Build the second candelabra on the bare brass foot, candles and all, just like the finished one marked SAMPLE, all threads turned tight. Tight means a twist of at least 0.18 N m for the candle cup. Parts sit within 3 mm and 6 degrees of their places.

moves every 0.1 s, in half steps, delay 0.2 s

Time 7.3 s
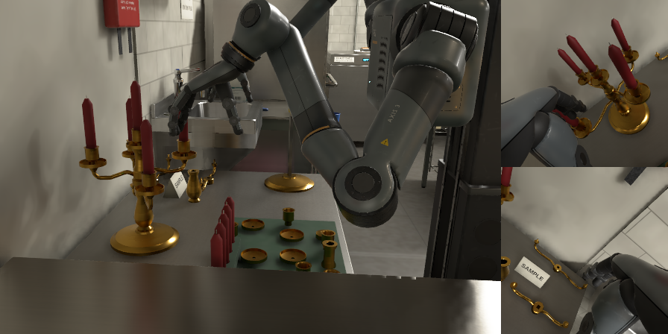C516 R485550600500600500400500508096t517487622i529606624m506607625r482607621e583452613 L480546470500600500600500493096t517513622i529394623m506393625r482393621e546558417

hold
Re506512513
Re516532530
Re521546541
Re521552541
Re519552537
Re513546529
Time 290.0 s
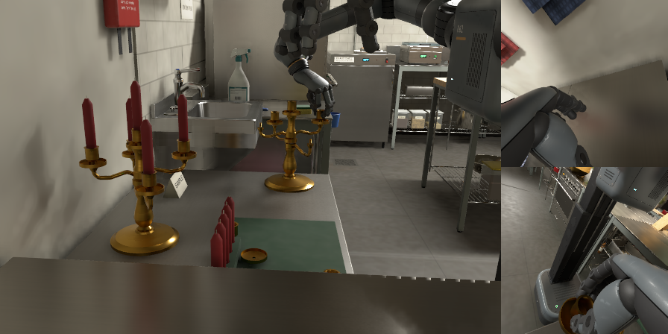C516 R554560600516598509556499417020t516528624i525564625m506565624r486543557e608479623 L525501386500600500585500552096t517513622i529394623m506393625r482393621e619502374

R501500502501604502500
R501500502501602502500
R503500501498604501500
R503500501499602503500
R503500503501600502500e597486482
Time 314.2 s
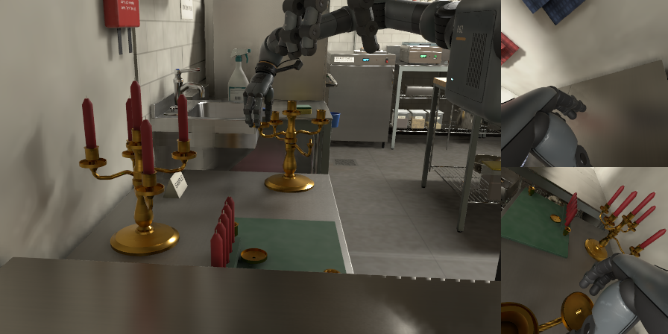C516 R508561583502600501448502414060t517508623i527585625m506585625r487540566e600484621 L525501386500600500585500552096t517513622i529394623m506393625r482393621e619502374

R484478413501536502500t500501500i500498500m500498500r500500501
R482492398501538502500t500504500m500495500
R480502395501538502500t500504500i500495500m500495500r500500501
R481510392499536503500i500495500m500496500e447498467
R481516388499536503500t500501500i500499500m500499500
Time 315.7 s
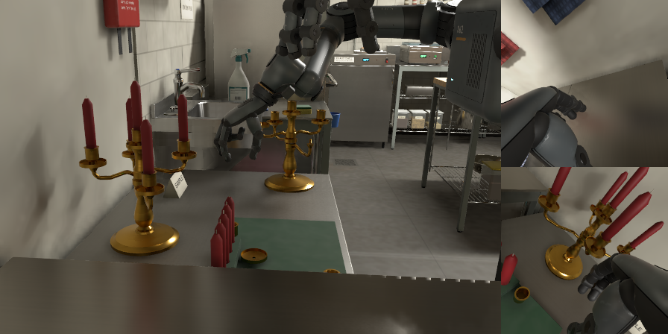C516 R494572505502600500400502497042t517518623i526576625m506576625r487540567e562499579 L525502386500600500585500552096t517513622i529394623m506393625r482393621e619502374

R490574441501528502500
R494572459501522502500
R497554479501516502500
R500538496501510502500
R500520500
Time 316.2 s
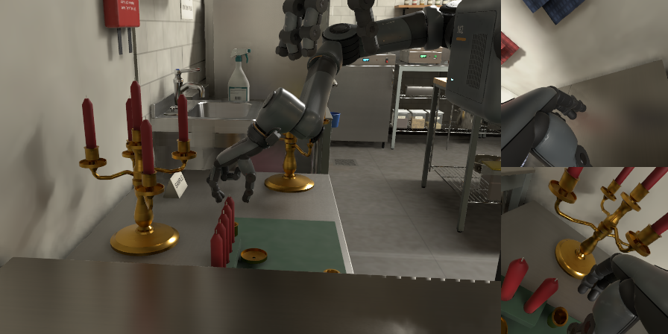C516 R491590488501600501403501522042t517517623i526576625m506576625r487540567e560512556 L525502386500600500585500552096t517513622i529394623m506393625r482393621e619502374

hold
hold
hold
R501508502
R501518502
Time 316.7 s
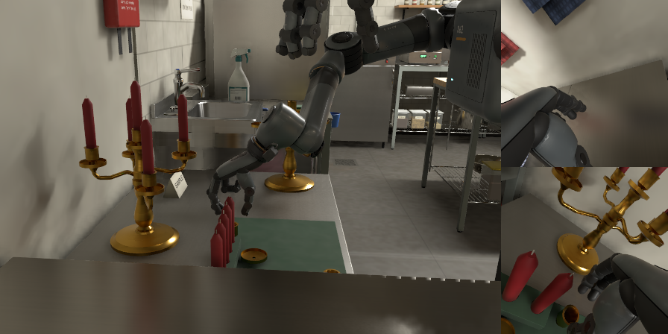C516 R491594488501600501403500525042t517517623i526576625m506576625r487540567e560514555 L525501386500600500585500552096t517513622i529394623m506393625r482393621e619502374

R501530502499500498500
R499536503
R500536500
R500530500i500498500m500499500e505512487
R500524500t500505500i500496499m500497499r500500499
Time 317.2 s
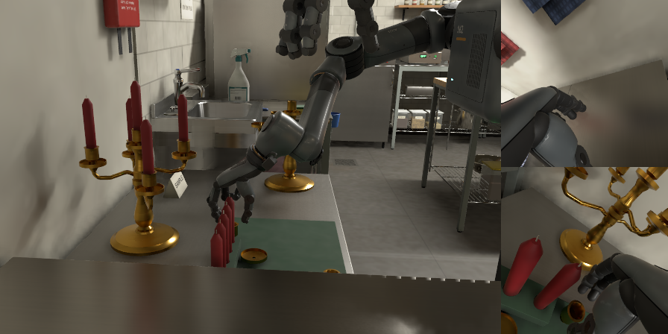C516 R491600488502600501403501525042t517517623i526576625m506576625r487540567e561517554 L525501386500600500585500552096t517513622i529394623m506393625r482393621e619502374

R502516499t500502501i500499500m500499500r500500499
Rr500500501
R500502500t500499500i500501500r500500501
hold
Rt500506500i499493500m500494500
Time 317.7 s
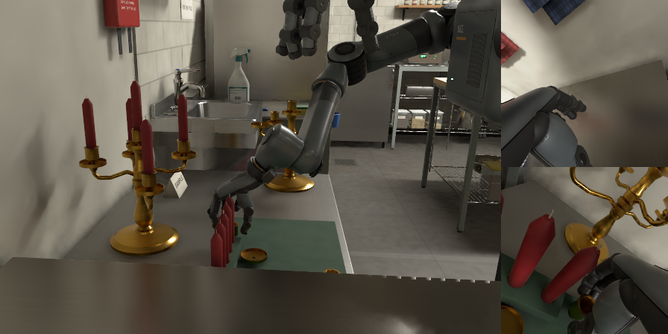C516 R491605488501600501403501525038t517520624i526574625m506574625r487540566e562520551 L525502386500600500585500552096t517513622i529394623m506393625r482393621e619502374

Rt500512500i499488500m500489500
Rt500512500i499488500m500488500
Rt500503499i500497499m500498499r500500499
Rt501506498i500497498m500498498r500500497
Rt502513496i500495498m500496497
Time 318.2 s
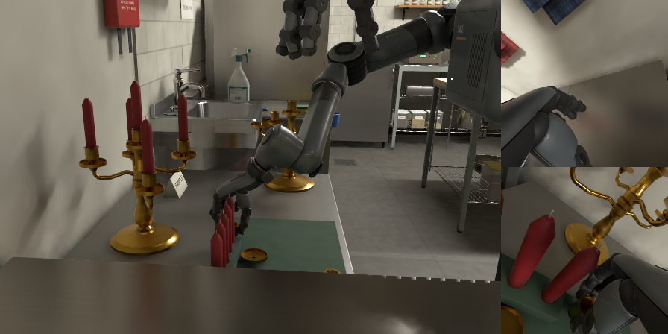C516 R491605488501600501403501525022t516526624i525565625m506566625r487540567e562520551 L525501386500600500585500552096t517513622i529394623m506393625r482393621e619502374

Rm500495498r500500497
Rt501513496i499493498m500494498r500500497
Rt501512497i499492498r500500497
Rr500500497
Rr500500497
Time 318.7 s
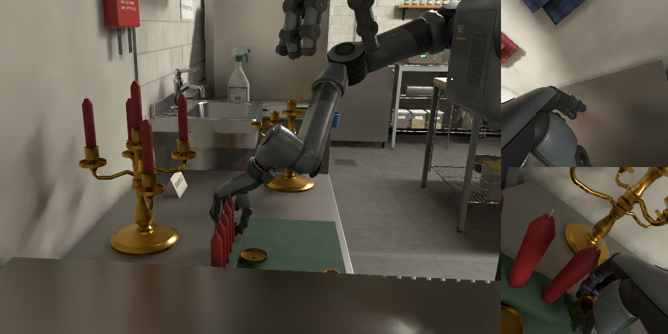C516 R491605488501600501403501525021t517529623i525566625m506566624r487540562e562520551 L525501386500600500585500552096t517513622i529394623m506393625r482393621e619502374

R500492500
R500482500t502513497r500501497
R501466502500498500500
R500450504500494500500
R503434512500486500500r500501499e487454543
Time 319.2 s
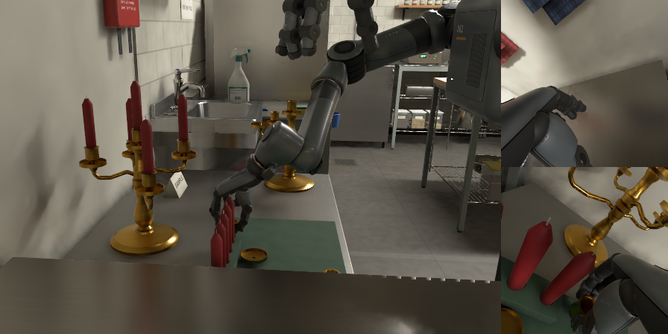C516 R491603488501600500403501525021t516528623i525565625m506566624r487541558e562519552 L525502386500600500585500552096t517513622i529394623m506393625r482393621e619502374

R504418522500480500500e489440562
R507410539500472500500e492434578
R509410553500466500500e503436593
R512416565500462500500e515434599
R513424571499462498500
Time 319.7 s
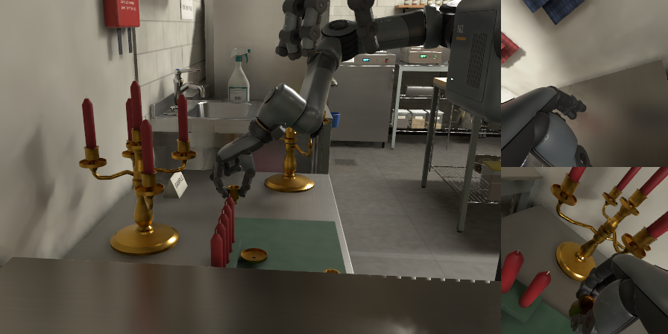C516 R492583494500600501400500507020t517529623i525565625m506566624r487542557e559506566 L525502386500600500585500552096t517513622i529394623m506393625r482393621e619502374

R515438575501462497500
R514446577501462497500
R514450579499460498500
R515456581500460500500
R514460584500462500500e552454560
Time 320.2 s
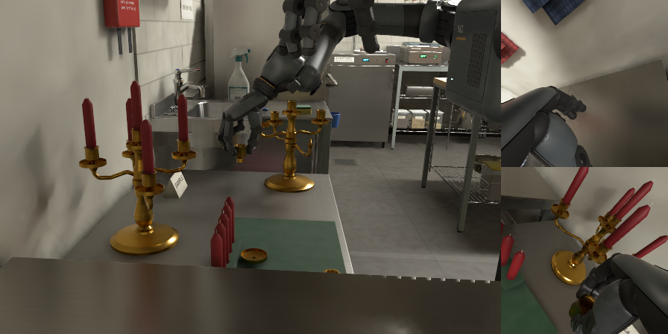C516 R496563516500600501405500468020t517529623i525565625m506566624r487542557e570489596 L525502386500600500585500552096t517513622i529394623m506393625r482393621e619502374

R514464584499462498500e551452549
R514468584499462498500
R515470585502462499500
R514474584502462499500
R513478585499460498500
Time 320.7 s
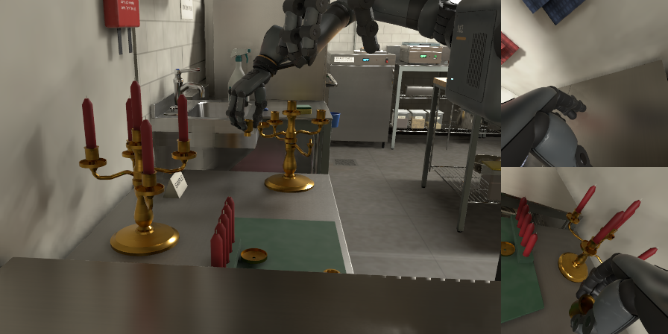C516 R500555536499600501420500439020t517529623i525565625m506566624r487542557e582480608 L525502386500600500585500552096t517513622i529394623m506393625r482393621e619502374

R514482584499460498500
R514482584501462497500
R513486582501462497500
R513488580499460498500
R514492577499460498500
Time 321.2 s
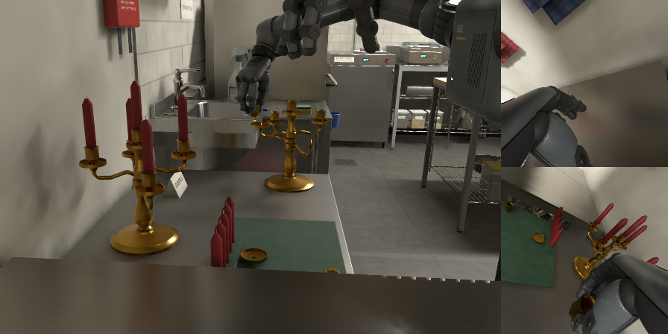C516 R504549560499600501450500413020t517529623i525565625m506566624r487542557e594480617 L525501386500600500585500552096t517513622i529394623m506393625r482393621e619502374

R515496575500462500500e499508503
R513502571500462500500
R510504566501462497500
R508512551501464497500
R505516535500468500500
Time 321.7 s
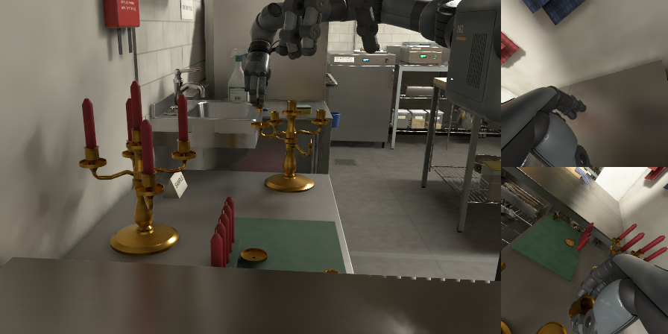C516 R508548580498600500485500401020t517529623i525565625m506566624r487542557e594484618 L525501386500600500585500552096t517513622i529394623m506393625r482393621e619502374

R502516519499478498500
R502510508
R501506502502498499500
R501504502
hold
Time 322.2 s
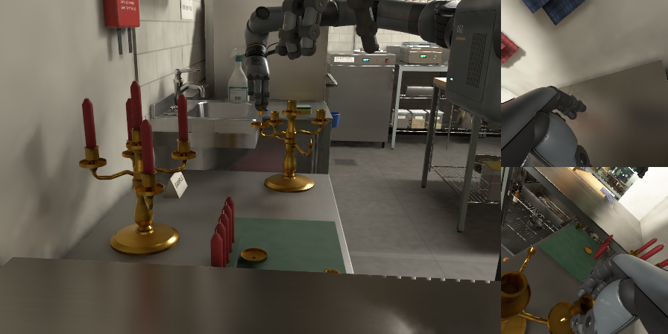C516 R508551585499600500501500400020t517529623i525565625m506566624r487542557e591487616 L525502386500600500585500552096t517513622i529394623m506393625r482393621e619502374

hold
hold
R502500499
hold
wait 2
R498510501502500499500
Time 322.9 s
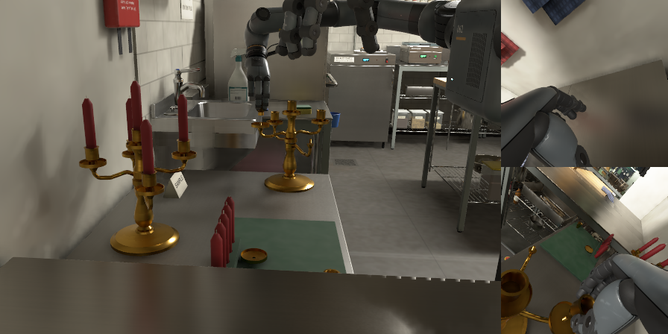C516 R509551585499600500501500400020t517529623i525565625m506566624r487542557e591487617 L525501386500600500585500552096t517513622i529394623m506393625r482393621e619502374

R496518500
R497522499502500499500
R499520498
R502512499
hold
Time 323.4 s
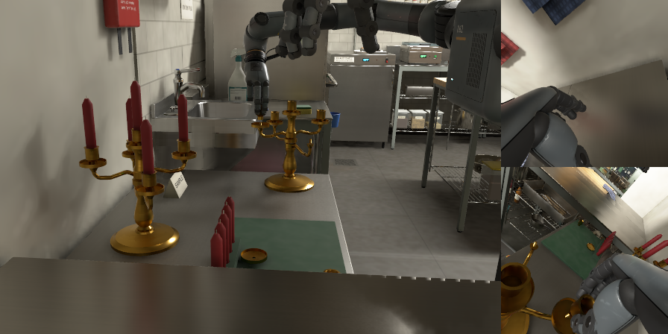C516 R508555585500600501501501400020t517529623i525565625m506566624r487542557e590488616 L525501386500600500585500552096t517513622i529394623m506393625r482393621e619502374

R500500500
R500500500
hold
R500506500
R500512500
R500514500
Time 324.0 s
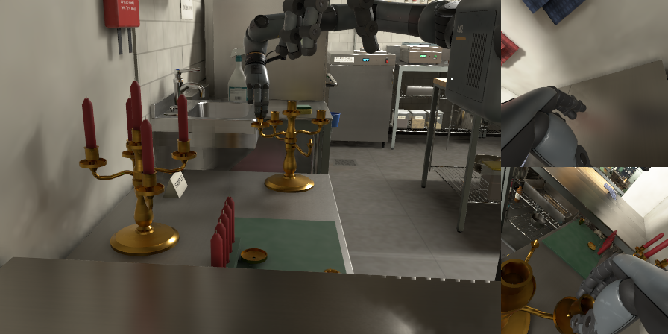C516 R508557585499600501501501400020t517529623i525565625m506566624r487542557e590489616 L525501386500600500585500552096t517513622i529394623m506393625r482393621e619502374

R500512500
R500508500
Re497494497
hold
hold
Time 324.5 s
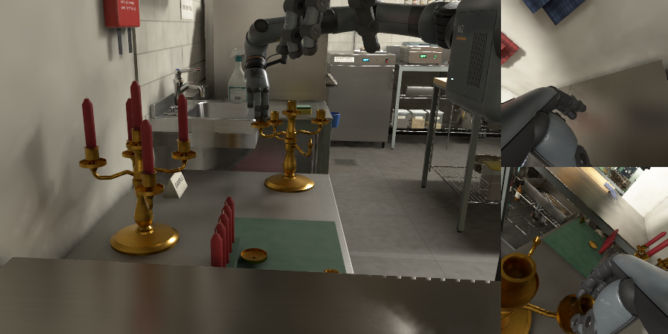C516 R508559585499600501501501400020t517528623i525565625m506566624r487542557e589490616 L525501386500600500585500552096t517513622i529394623m506393625r482393621e619502374

R500502500500524500500
R499502498500550500500t502514496i499492498r500501500
R501502497500572500500
R501502497500584500500e558464526
R501502497500582500500
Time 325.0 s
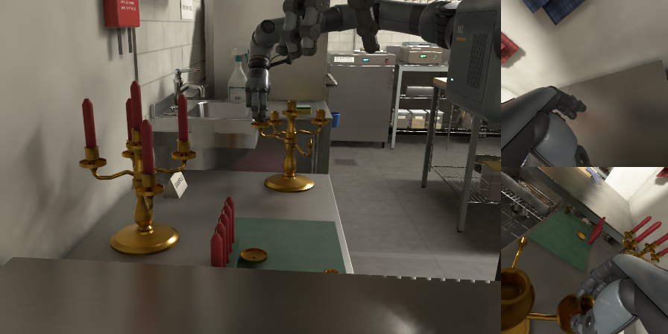C516 R508559585500600502469502405020t517528623i525565625m506565624r486543557e596487620 L525501386500600500585500552096t517513622i529394623m506393625r482393621e619502374

R500502500500576500500
R500502500500570500500e534470506
R502502499501566502500
R502502499501564502500
R501502497498564501500
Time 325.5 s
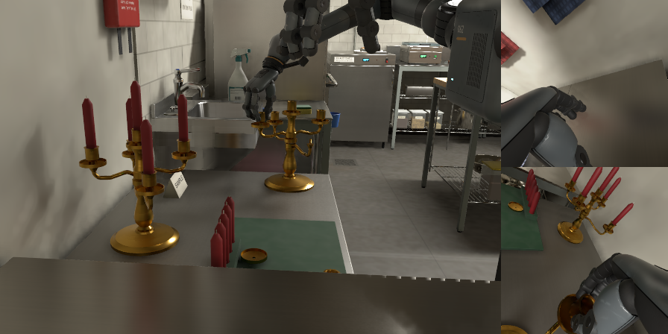C516 R508560584502600502415503447020t516528623i525565625m506566624r486543557e606478622 L525502386500600500585500552096t517513622i529394623m506393625r482393621e619502374

R501502497498566501500
R501502497501568502500e496504500
R501502497501574502500
R500502500500586500500
R500502500500596500500
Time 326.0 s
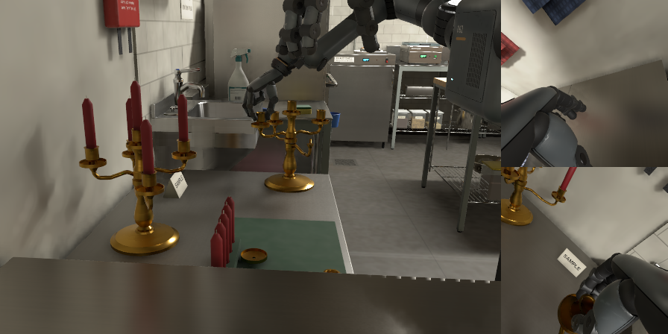C516 R508560584502600500400502501020t516529623i525565625m506566624r486543557e608479623 L525501386500600500585500552096t517513622i529394623m506393625r482393621e619502374

R500502500502600499500e436504472
R500502500502600499500
R502502499502602499500
R502502499502602499500
R502502499501600497500e430512449
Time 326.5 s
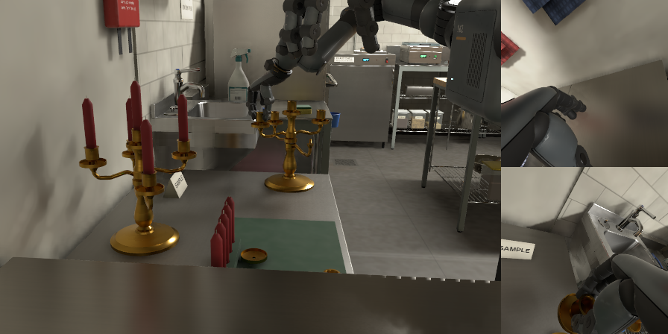C516 R508560584500600497446502584020t516529623i525565625m506566624r486543557e592481616 L525501386500600500585500552096t517513622i529394623m506393625r482393621e619502374

R503502501501598497500
R502502499501592497500
R502502499501584497500e456516457
R504502498499566498500
R504502498500546500500
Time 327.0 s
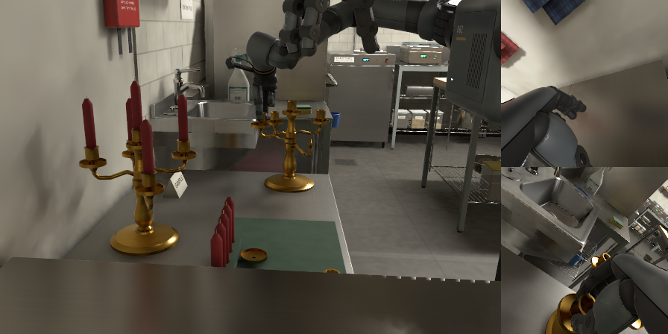C516 R508560584499600497529503596020t517529623i525565625m506566624r486543557e577485604 L525502386500600500585500552096t517513622i529394623m506393625r482393621e619502374

R504502498500522500500
hold
R504502498499500498500
hold
Rt502509498i500494499m500497500
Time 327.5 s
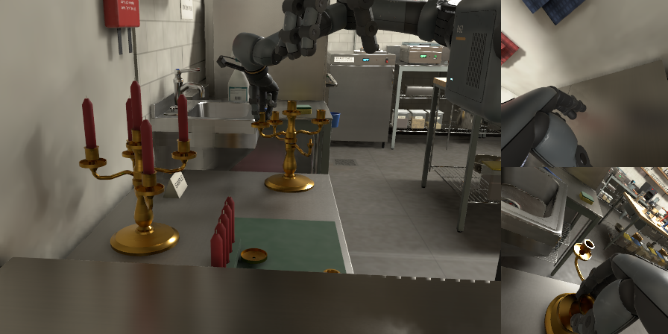C516 R508560584498600498549503587020t517529623i525565625m506566624r486543557e574487601 L525502386500600500585500552096t517513622i529394623m506393625r482393621e619502374

Rt500502500i500499500m500499500
R504502498499490498500t500499500i500501500m500501500
R502502499499468498500t500499500i500501500m500502500
R503502501500444500500t500498500i500502500m500502500
R503498501500422500500t500498500i500502500m500503500e537482538
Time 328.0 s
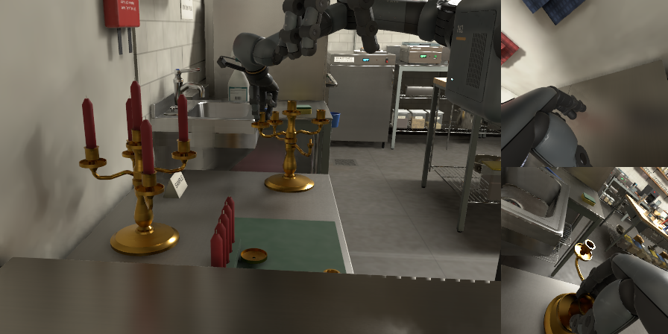C516 R508560584499600497540503591024t517527623i525568625m506567624r486543557e575486602 L525502386500600500585500552096t517513622i529394623m506393625r482393621e619502374

R503498501500406500500t499495500i500505500m500504500r500499502
R501498502500400500500i500504499r500498506e561480551
R502500504500396500500r500497507
R501498502498396501500m500501500r500499506
R501498502498396501500r500500504e578486545
